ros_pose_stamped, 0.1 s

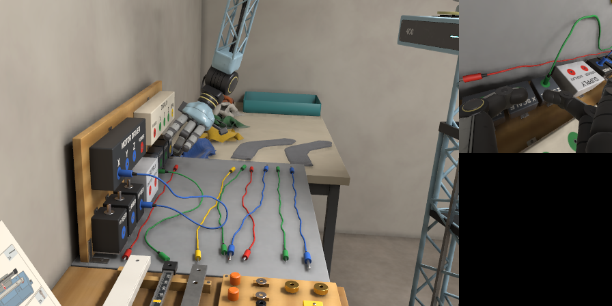R 781 -244 87, 55 35 -76, 8 88 46, 24, tips 0 -25 158, 30 123 158, 0 22 160, -30 125 157. Base. Camera 880 1143 529, -18 -94 -30, -98 18 4
pose: {position: {x: 0.7809, y: -0.2444, z: 0.0867}, orientation: {x: 0.105, y: 0.932, z: 0.218, w: 0.270}}
gripper: {position: 0.0236}
thumb: {thumb_x: 0.0000, thumb_y: -0.0248, thumb_z: 0.1580}
index: {index_x: 0.0303, index_y: 0.1234, index_z: 0.1582}
middle: {middle_x: 0.0000, middle_y: 0.0221, middle_z: 0.1599}
ring: {ring_x: -0.0303, ring_y: 0.1245, ring_z: 0.1569}
base: {forward: 0.0000, left: 0.0000, turn_left: 0.000}

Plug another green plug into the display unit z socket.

pose: {position: {x: 0.7870, y: -0.2455, z: 0.0699}, orientation: {x: 0.082, y: 0.938, z: 0.206, w: 0.266}}
gripper: {position: 0.0231}
thumb: {thumb_x: 0.0000, thumb_y: -0.0247, thumb_z: 0.1580}
index: {index_x: 0.0303, index_y: 0.1251, index_z: 0.1564}
middle: {middle_x: 0.0000, middle_y: 0.0216, middle_z: 0.1598}
ring: {ring_x: -0.0303, ring_y: 0.1244, ring_z: 0.1570}
base: {forward: 0.0002, left: 0.0000, turn_left: 0.000}
